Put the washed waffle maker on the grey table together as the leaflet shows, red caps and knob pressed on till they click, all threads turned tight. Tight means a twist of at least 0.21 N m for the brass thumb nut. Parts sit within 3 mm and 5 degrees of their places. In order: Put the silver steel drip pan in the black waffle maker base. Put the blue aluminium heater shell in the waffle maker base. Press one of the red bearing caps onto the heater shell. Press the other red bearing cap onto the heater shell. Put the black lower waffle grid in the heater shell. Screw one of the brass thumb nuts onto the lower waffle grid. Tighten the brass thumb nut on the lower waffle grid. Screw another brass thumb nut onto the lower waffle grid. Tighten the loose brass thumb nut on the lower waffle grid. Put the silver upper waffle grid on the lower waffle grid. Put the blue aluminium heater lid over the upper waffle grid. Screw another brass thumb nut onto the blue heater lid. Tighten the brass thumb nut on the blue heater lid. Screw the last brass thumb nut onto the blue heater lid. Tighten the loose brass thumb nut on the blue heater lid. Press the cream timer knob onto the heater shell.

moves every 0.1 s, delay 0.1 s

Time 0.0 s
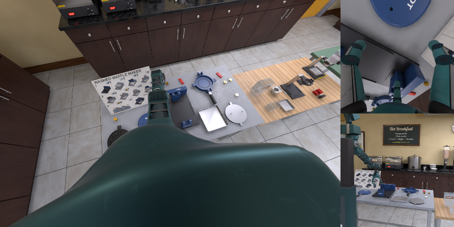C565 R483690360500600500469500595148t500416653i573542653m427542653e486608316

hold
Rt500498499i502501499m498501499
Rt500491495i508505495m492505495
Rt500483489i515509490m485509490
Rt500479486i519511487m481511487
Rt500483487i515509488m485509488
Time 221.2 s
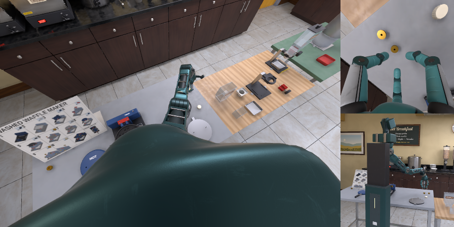C565 R530678390500600500448500414046t500469652i527516653m473516653e508614311

R500519500e500520500
R500519500e500520500
R499519500e500520500
R500516500e500520500
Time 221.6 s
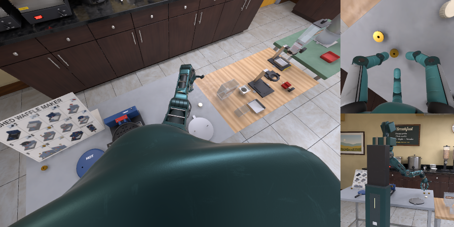C565 R530678391500600500448500414046t500469652i527516653m473516653e508614311

R500509500e500517500
hold
hold
hold
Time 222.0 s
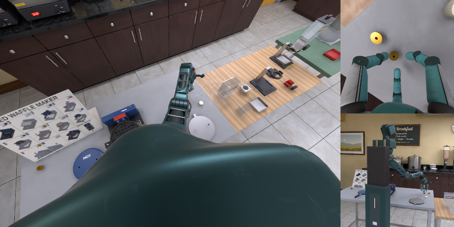C565 R530676391500600500448500414046t500469652i527516653m473516653e508615310

hold
hold
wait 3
R499506504500499500500
R499512507
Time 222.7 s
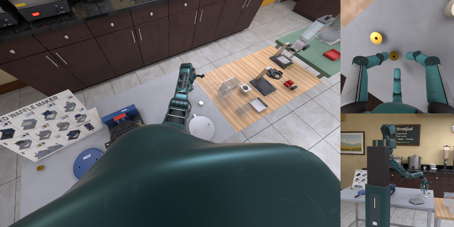C565 R530676391500600500449500414046t500469652i527516653m473516653e508615311

R499514507
R500514504
R500512501
R500509500
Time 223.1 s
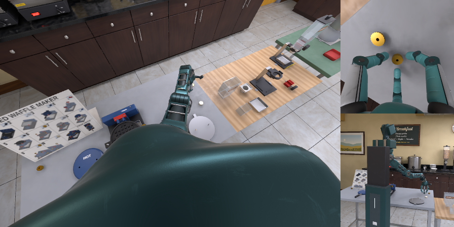C565 R529682393500600500449500414046t500469652i527516653m473516653e509610314

R500505499
hold
hold
hold
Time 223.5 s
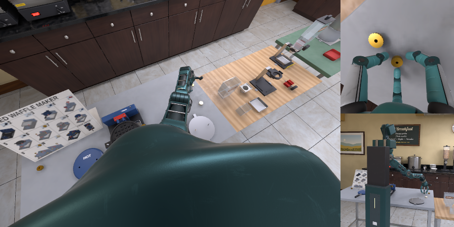C565 R529684393500600500449500414046t500469652i527516653m473516653e509609315

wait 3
Rt500505500i495497500m505497500
Rt500511500i490494500m510494500
Rt500512500i489494500m511494500
Rt500506500i495497500m505497500
Rt500509496i488493494m512493494
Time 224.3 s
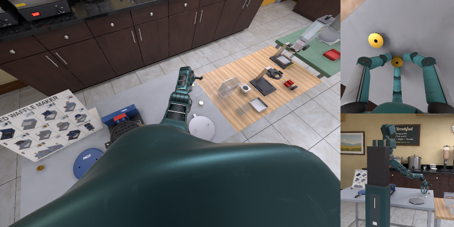C565 R529684393500600500449500414028t500478652i520511653m480511653e509610315

Rt500519490i476486484m525486484
Rt500528483i466480473m535480473
R500499501t500528483i466480473m535480472
R500493500m534480473
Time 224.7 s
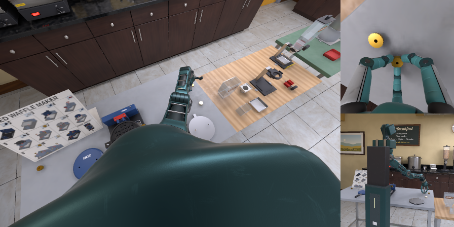C565 R529684393500600500449500414021t500481651i516509651m484509651e509610315

R500488500i467481474
R499491499
hold
R500499500
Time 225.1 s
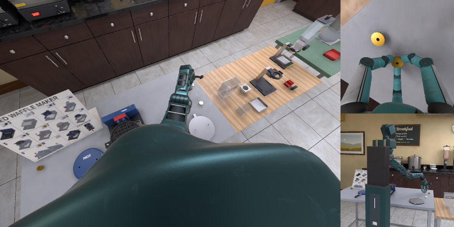C565 R529681393500600500449500414020t500482651i516509651m484509651e508611314

hold
hold
R500500500
R500498500
